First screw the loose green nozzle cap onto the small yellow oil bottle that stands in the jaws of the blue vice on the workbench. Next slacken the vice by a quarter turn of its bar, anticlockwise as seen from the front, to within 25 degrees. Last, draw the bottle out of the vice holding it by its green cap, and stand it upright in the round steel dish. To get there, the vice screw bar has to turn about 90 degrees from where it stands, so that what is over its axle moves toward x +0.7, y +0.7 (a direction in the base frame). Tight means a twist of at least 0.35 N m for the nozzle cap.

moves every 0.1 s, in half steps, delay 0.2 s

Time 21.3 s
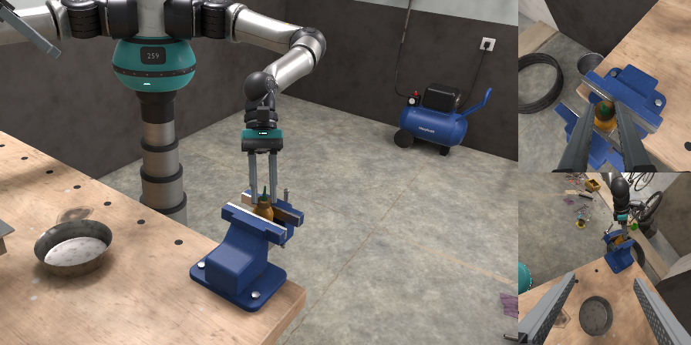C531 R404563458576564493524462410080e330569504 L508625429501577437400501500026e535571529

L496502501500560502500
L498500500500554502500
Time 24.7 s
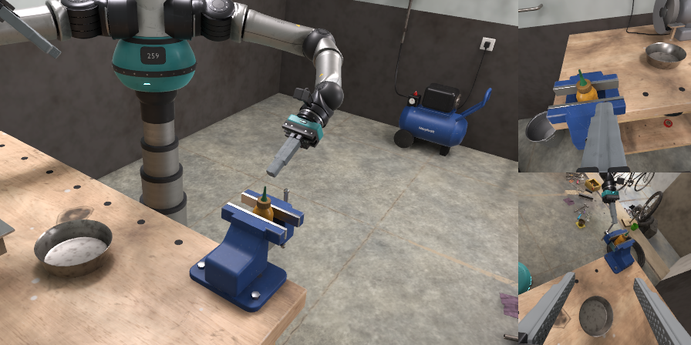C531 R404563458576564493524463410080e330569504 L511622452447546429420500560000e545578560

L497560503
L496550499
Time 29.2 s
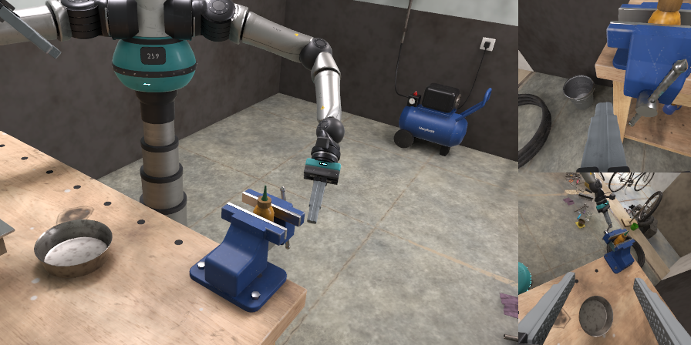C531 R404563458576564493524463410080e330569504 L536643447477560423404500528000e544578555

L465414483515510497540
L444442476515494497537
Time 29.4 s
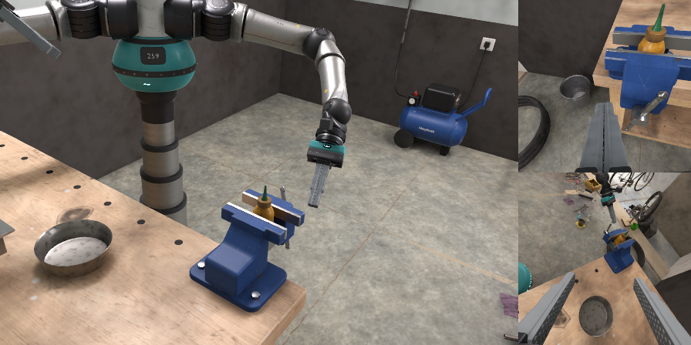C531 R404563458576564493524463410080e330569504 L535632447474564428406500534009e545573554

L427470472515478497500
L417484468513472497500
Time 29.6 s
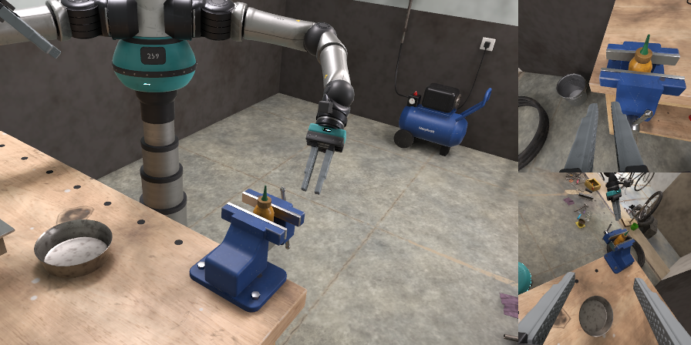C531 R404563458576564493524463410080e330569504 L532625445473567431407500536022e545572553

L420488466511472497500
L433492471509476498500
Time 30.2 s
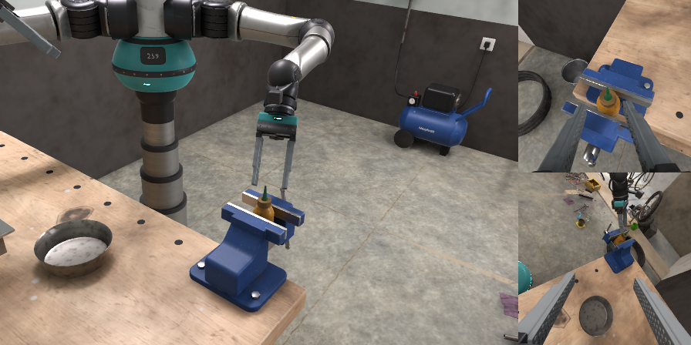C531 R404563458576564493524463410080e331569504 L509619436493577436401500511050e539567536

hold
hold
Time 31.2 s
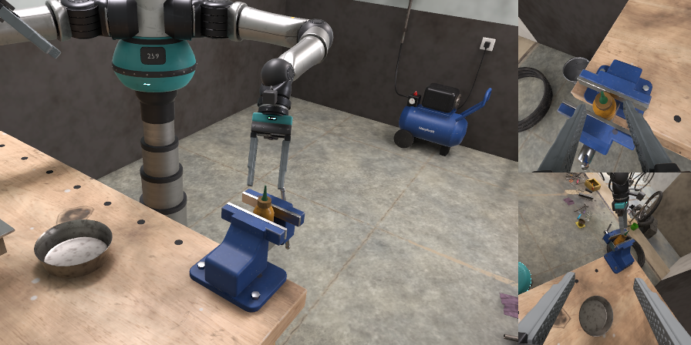C531 R404563458576564493524463410080e330569504 L509620435494577436400500510050e538568535

L500522475
L499512487
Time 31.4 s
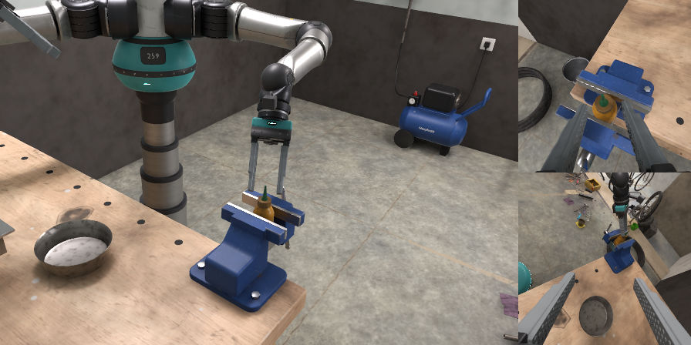C531 R404563458576564493524463410080e330569504 L509623432494577436400500510046e537569532

L499504496500500500500
L500500500
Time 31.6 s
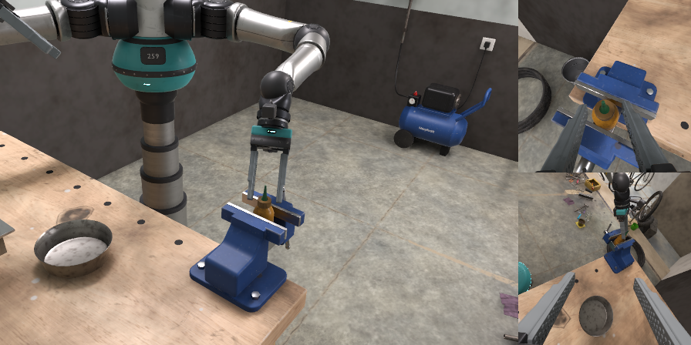C531 R404563458576564493524463410080e330569504 L509625430494577436400500510046e536570531

L500500500500500500460
L500498500500500500460
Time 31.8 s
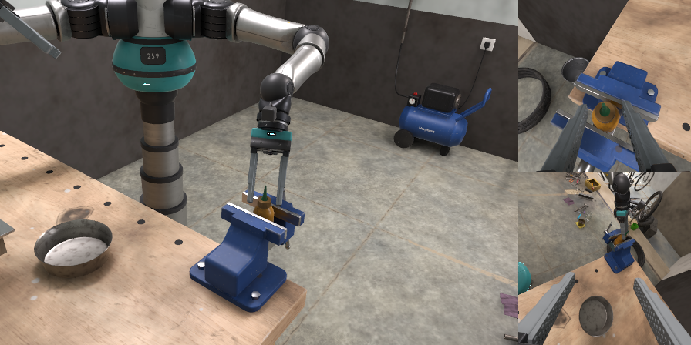C531 R404563458576564493524463410080e330569504 L509626430494577437401500510046e536570531

L500500500500500500460
L500500500500500500466
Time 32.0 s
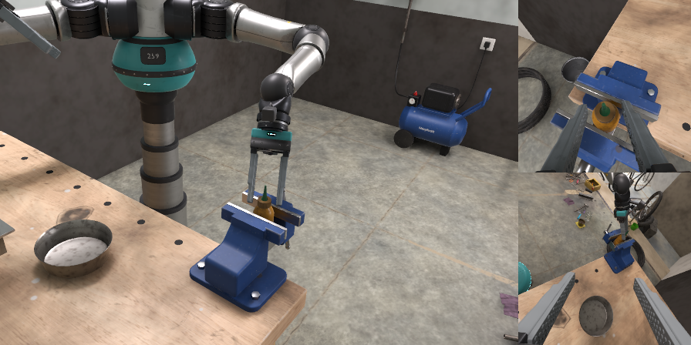C531 R404563458576564493524463410080e330569504 L509626430494577437400500510039e536570531

hold
hold
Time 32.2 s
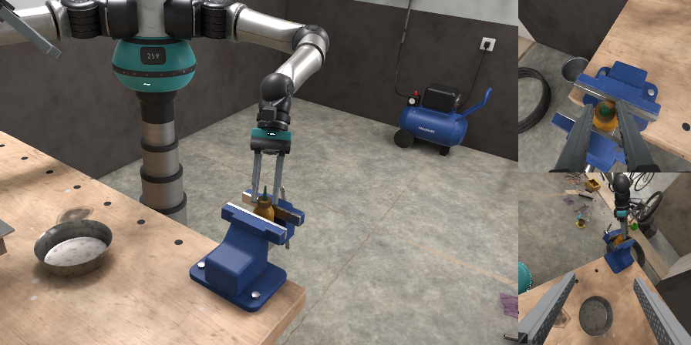C531 R404563458576564493524463410080e330569504 L509626430494577437400500510027e536570531

hold
hold
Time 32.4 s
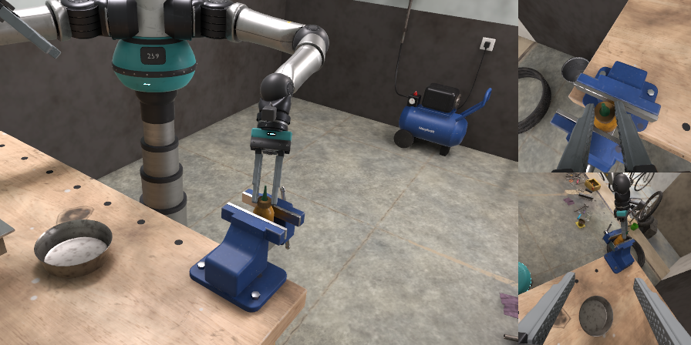C531 R404563458576564493524463410080e330569504 L509626430494577437400500510026e536570531

L500476500
L500450500
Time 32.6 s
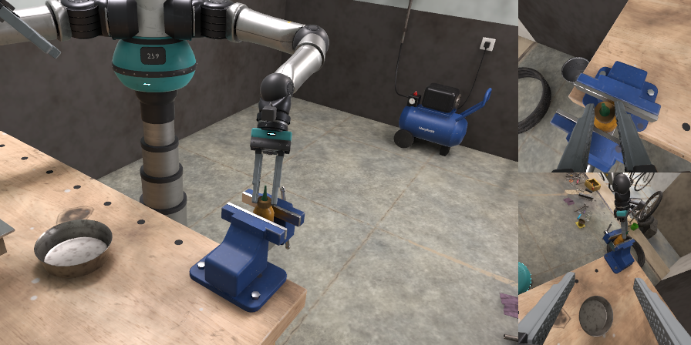C531 R404563458576564493524463410080e330569504 L509626430494577437400500510026e536570531

L500430500
L498426500
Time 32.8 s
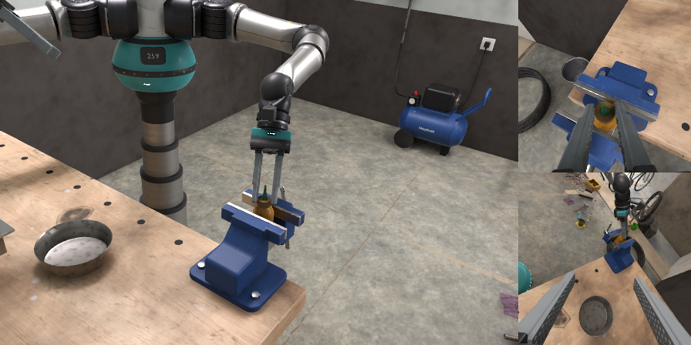C531 R404563458576564493524463410080e330569504 L509622429494577437400500510026e536568531

L494420499
L482424498500502500500
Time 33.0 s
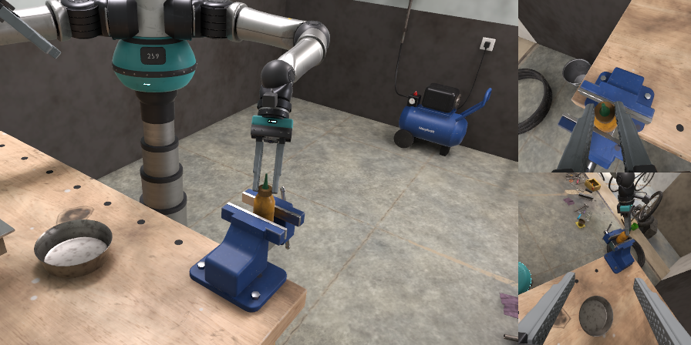C531 R404563458576564493524463410080e330569504 L509614430494577437400500510026e536565531

L445448497500506500500
L411476495500510500500
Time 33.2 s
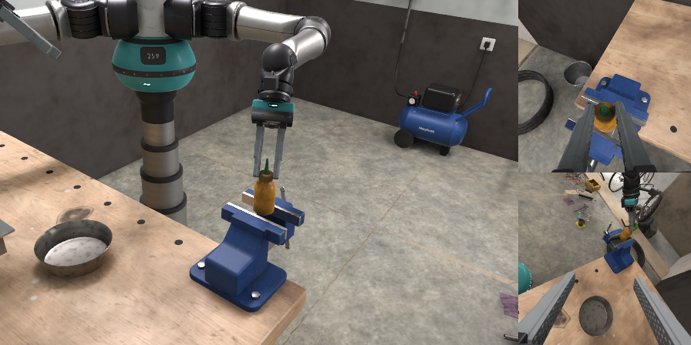C531 R404563458576564493524463410080e330569504 L508606429494577436400500510026e536562530

L394498495500510500500e472490462
L392506494500510500500e467490459
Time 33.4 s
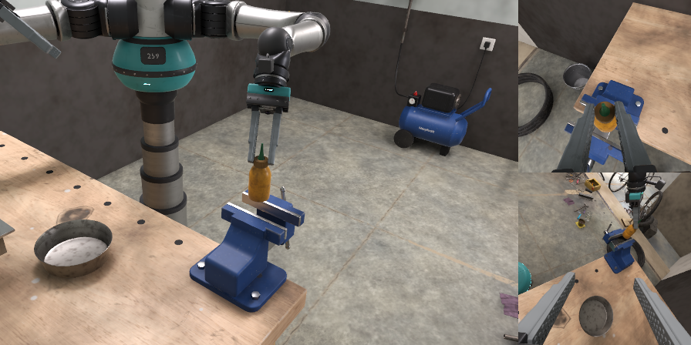C531 R404563458576564493524463410080e330569504 L500601429492577437401500513026e533561527

L394510495500512502500
L394512497500512502500
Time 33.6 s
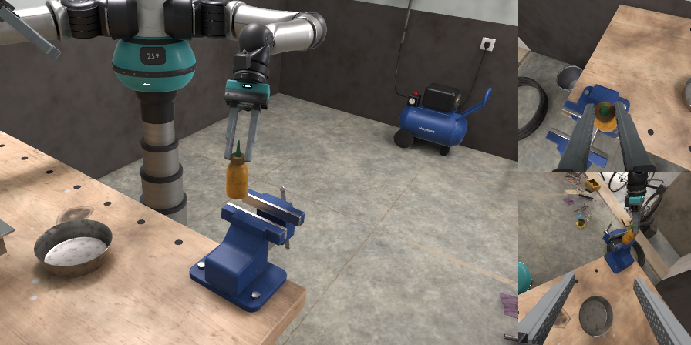C531 R404563458576564493524463410080e330569504 L492601429490577437401500516026e532560525

L392512496500510500500
L392514496500510500500
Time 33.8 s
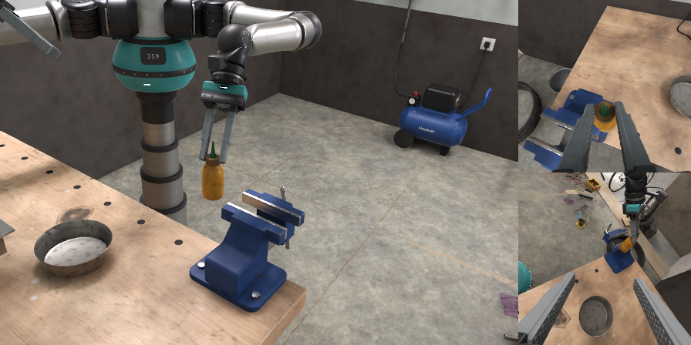C531 R404563458576564493524463410080e331569504 L477603428486577438402499521026e526560517

L394520495500510500500
L398528496500510500500
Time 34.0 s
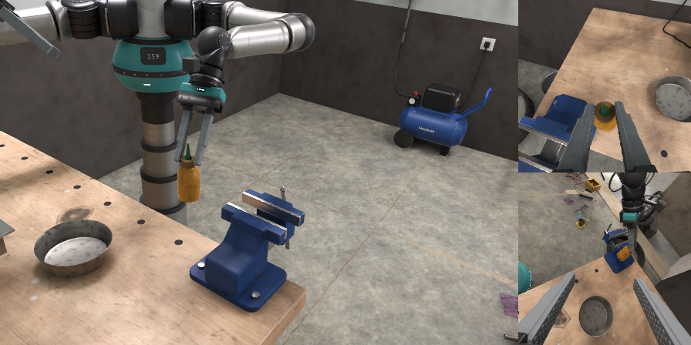C531 R404563458576564493524463410080e331569504 L465604427484577438403500525026e520561512

L400536496500510500500e438508460
L402540497498508501500
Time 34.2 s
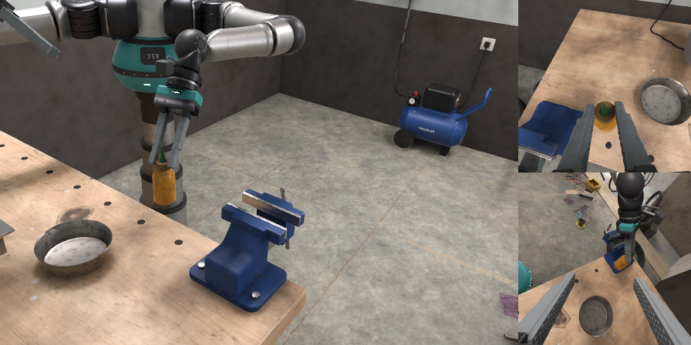C531 R404563458576564493524463410080e331569504 L454606427482577439404500528026e513562507

L402540497498508501500
L404544497500508500500
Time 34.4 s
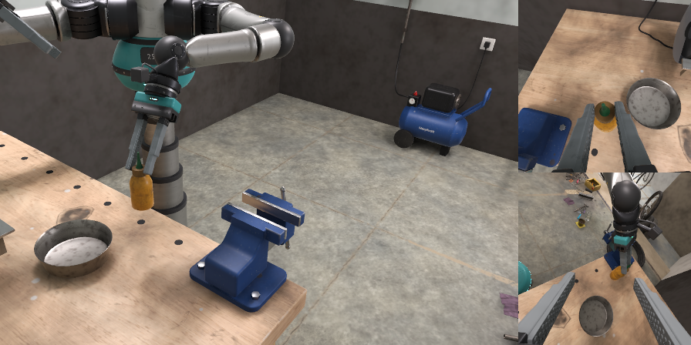C531 R404563458576564493524463410080e331569504 L443611426480577440405500532026e506563503

L408542496500508500500
L417538496500506500500
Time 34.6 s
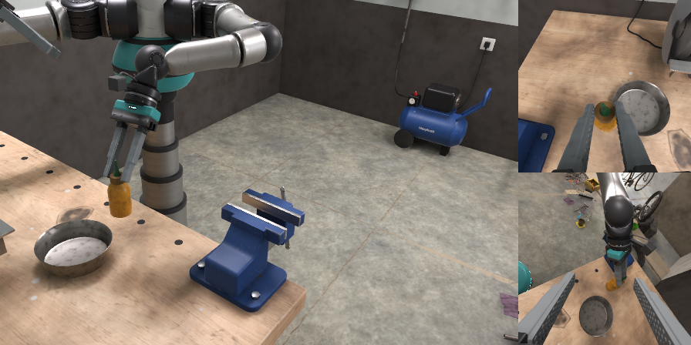C531 R404563458576564493524463410080e331569504 L432615426477577440406499535026e498566500

L433528498500504500500
L451520498500504500500
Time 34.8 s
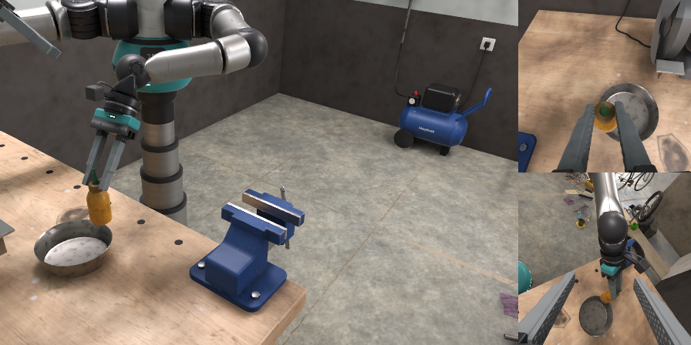C531 R404563458576564493524463410080e331569504 L424619425476577441407500537026e495568499

L475510500
hold
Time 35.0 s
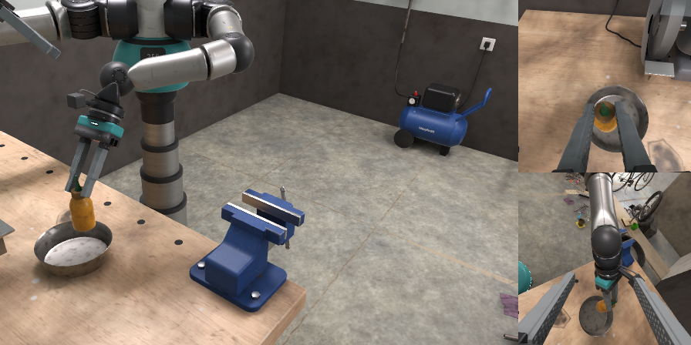C531 R404563458576564493524463410080e331569504 L415623425475577441408500538026e486570497

hold
hold
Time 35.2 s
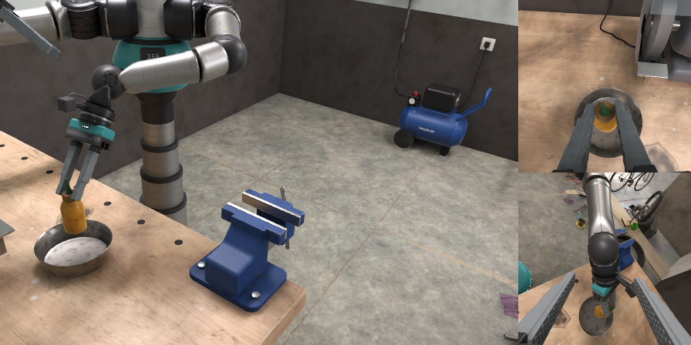C531 R404563458576564493524463410080e331569504 L413624425475577441408500539026e485571497

hold
L500500500
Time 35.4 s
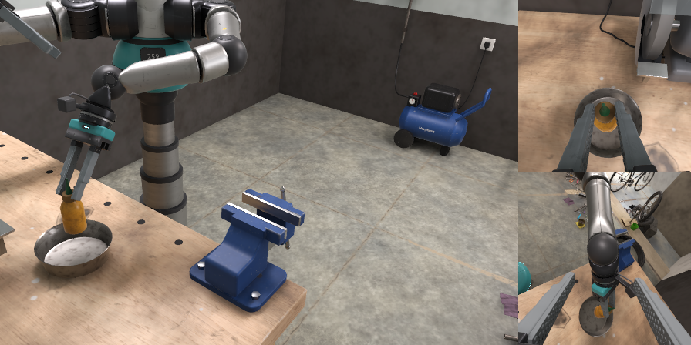C531 R404563458576564493524463410080e331569504 L413624425475577441408500539026e485571497

L500510498
L499528498
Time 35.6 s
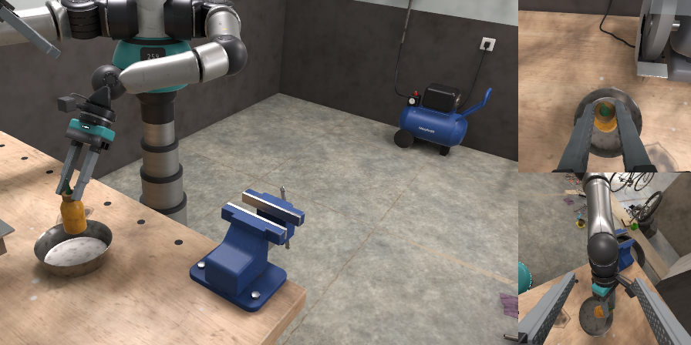C531 R404563458576564493524463410080e331569504 L413624425475577442408500539026e485571497

L497544497
L495550497
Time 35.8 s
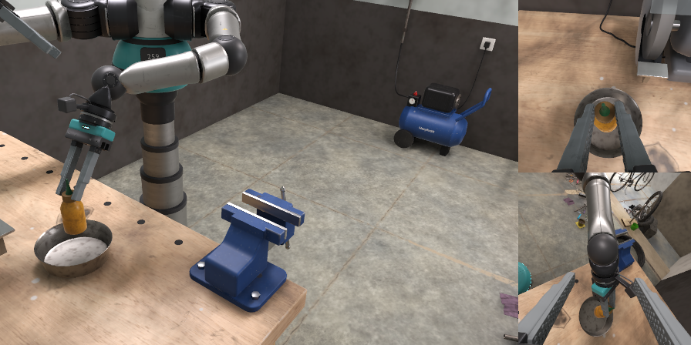C531 R404563458576564493524463410080e331569504 L413625425475577442408500539026e485572497

L495548497
L497538497
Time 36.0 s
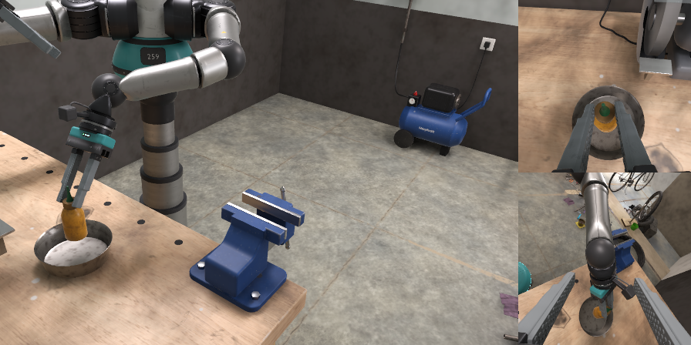C531 R404563458576564493524463410080e331569504 L413631424475577442408500539026e483576497

L500524498
hold
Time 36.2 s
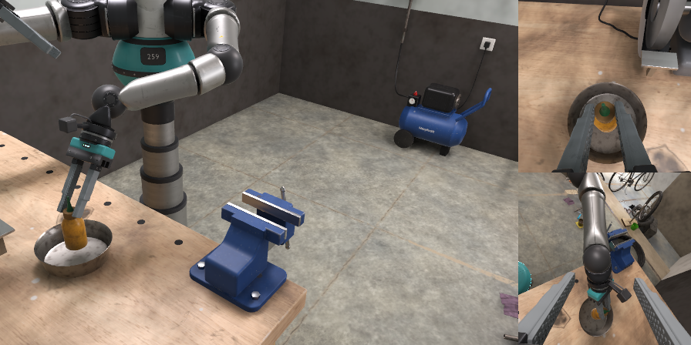C531 R404563458576564493524463410080e331569504 L412636424475577442408500539026e482578497

L500502500
hold
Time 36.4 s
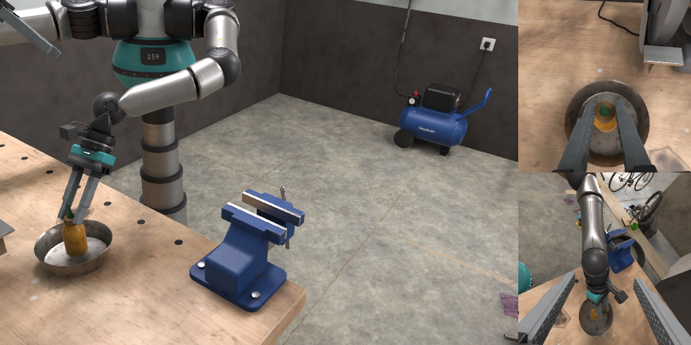C531 R404563458576564493524463410080e331569504 L412638424475577442408500539026e482579497

hold
hold
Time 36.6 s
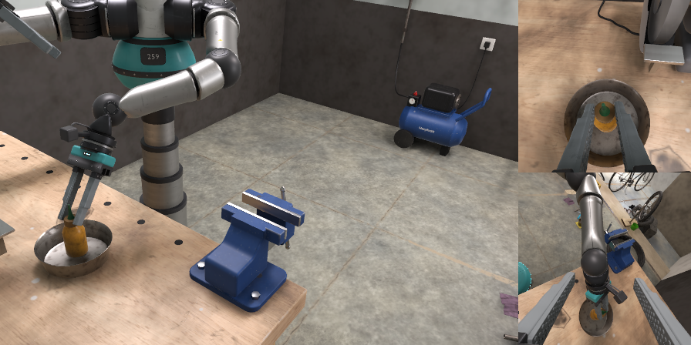C531 R404563458576564493524463410080e331569504 L412638424475577442408500539026e482579497

L500500500
L500504500
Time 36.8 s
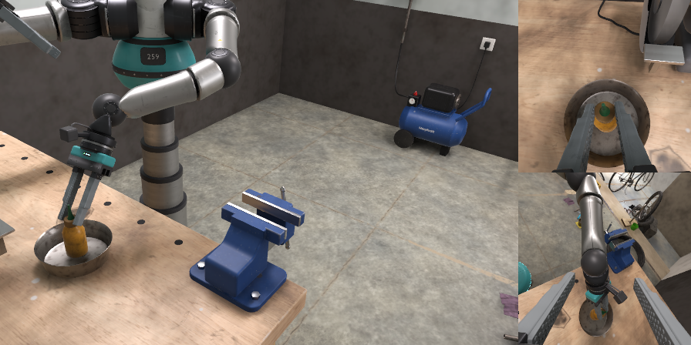C531 R404563458576564493524463410080e331569504 L412638424475577442408500539026e482579497

L500508500
L500508500
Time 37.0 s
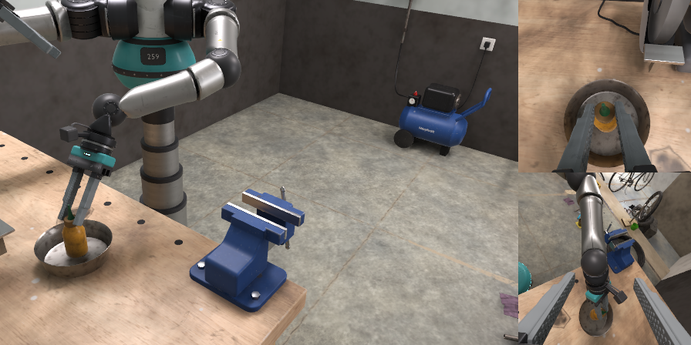C531 R404563458576564493524463410080e331569504 L412638424475577442408500539026e482579497

L500508500
L500508502
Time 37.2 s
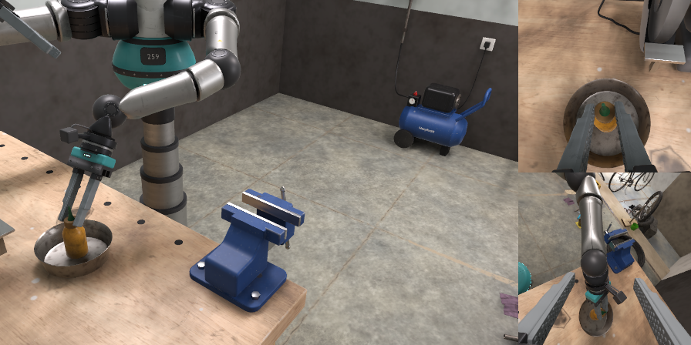C531 R404563458576564493524463410080e331569504 L412639424475577442408500539026e482580497

L500508502
L500510500
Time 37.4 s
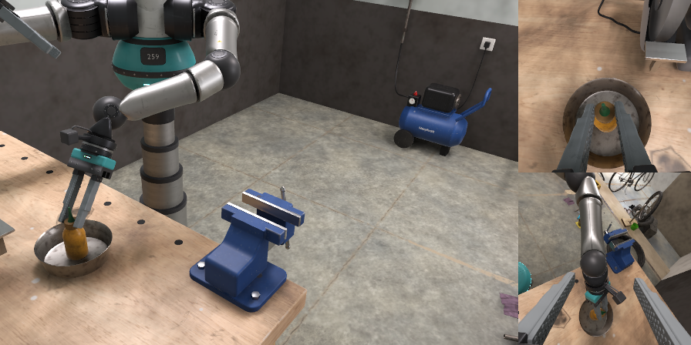C531 R404563458576564493524463410080e331569504 L412640424475577442408500539026e482580497

L500500500
hold
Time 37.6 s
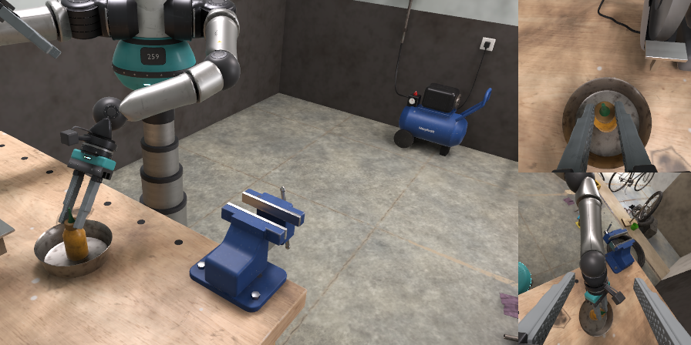C531 R404563458576564493524462410080e331569504 L412640424475577441408500539026e481580497

hold
hold
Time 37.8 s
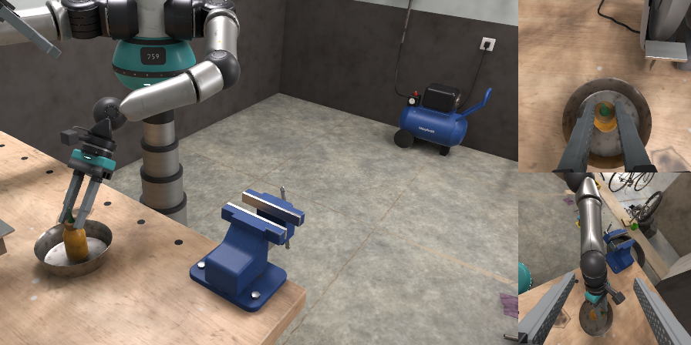C531 R404563458576564493524462410080e331569504 L412640424475577441408500539026e481580497

hold
hold
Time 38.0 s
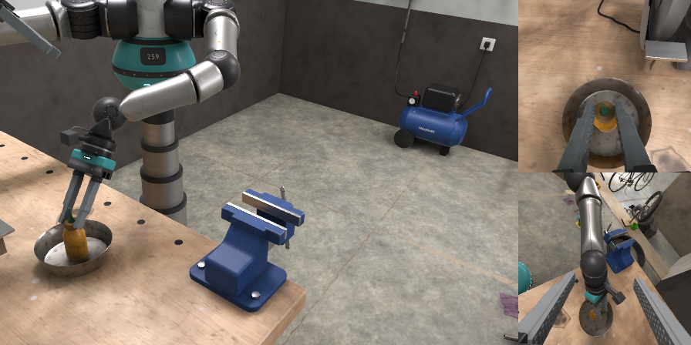C531 R404563458576564493524463410080e331569504 L412640424475577442408500539026e481580497

L500500500500500500526
hold
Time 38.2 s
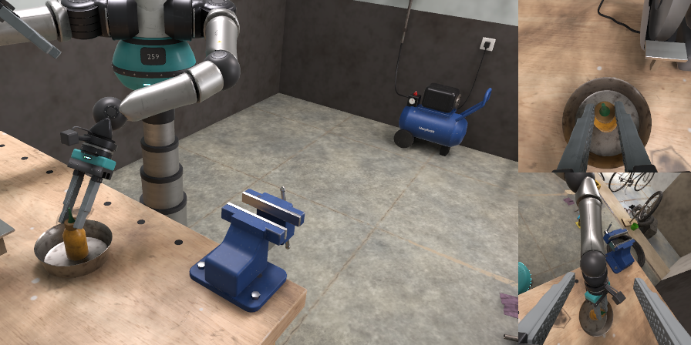C531 R404563458576564493524463410080e331569504 L412640424475577441408500539026e481580497

hold
hold
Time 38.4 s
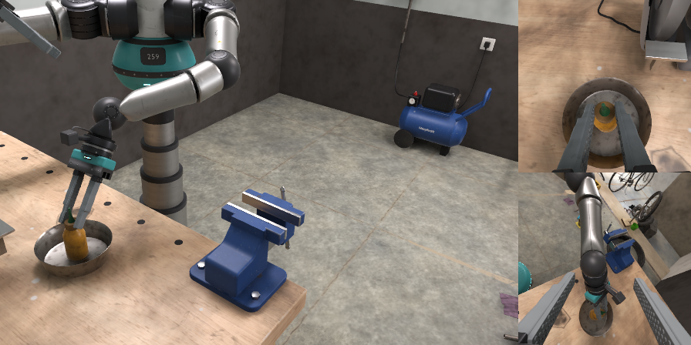C531 R404563458576564493524463410080e331569504 L412640424475577441408500539034e481580497

hold
hold
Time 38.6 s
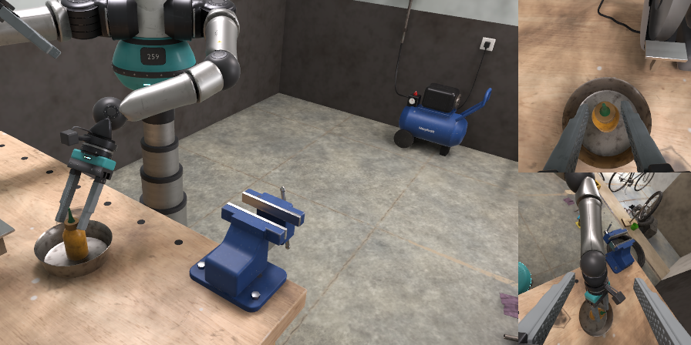C531 R404563458576564493524463410080e331569504 L412640424475577441408500539048e481580497

L501494504
L505480514
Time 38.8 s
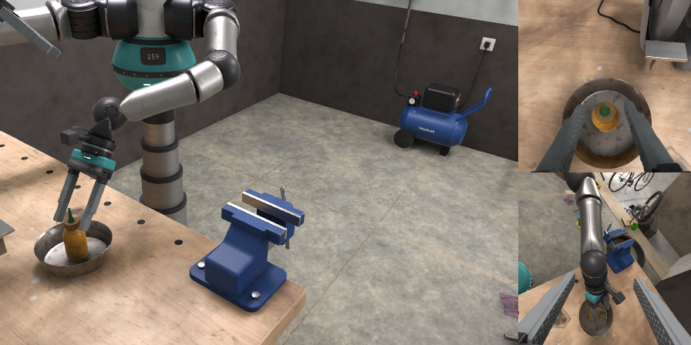C531 R404563458576564493524463410080e331569504 L412640424475577441408500539052e482580497

L511460523
L515444530
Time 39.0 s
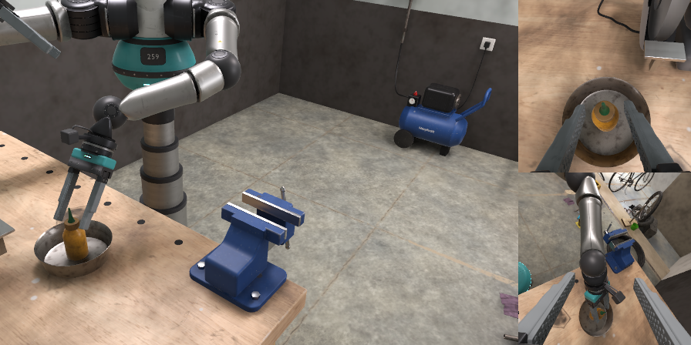C531 R404563458576564493524463410080e331569504 L413638425475577441408500539052e483579497

L516434537500500500528
L517426539
